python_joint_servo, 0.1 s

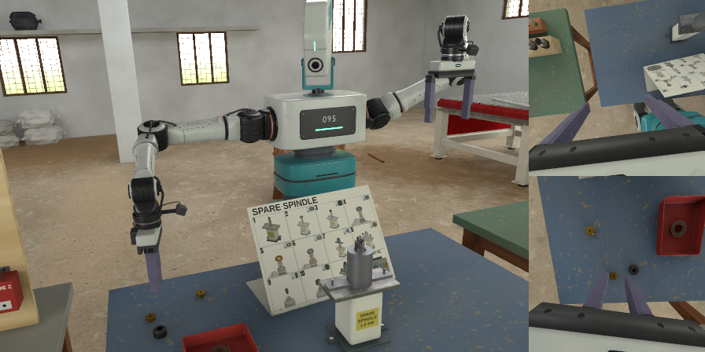R joints 82 93 -97 86 -88 75 -86, 341 -606 117, 0 1 -100, 98 -19 0, 38. L joints 144 58 -103 104 -54 115 -130, 342 300 478, 0 0 -100, 0 -100 0, 128. Torso joints 391. Base. Camera 1348 -641 689, -91 31 -29, 33 94 -4
right.servo_j([1.439, 1.616, -1.699, 1.496, -1.538, 1.311, -1.501])
right.gripper.move(0.038)
left.servo_j([2.509, 1.020, -1.791, 1.807, -0.934, 2.012, -2.263])
left.gripper.move(0.128)
torso.move(0.391)
base.move(0.000, 0.000, 0.000)

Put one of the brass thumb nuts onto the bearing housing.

right.servo_j([1.359, 1.597, -1.758, 1.418, -1.506, 1.174, -1.680])
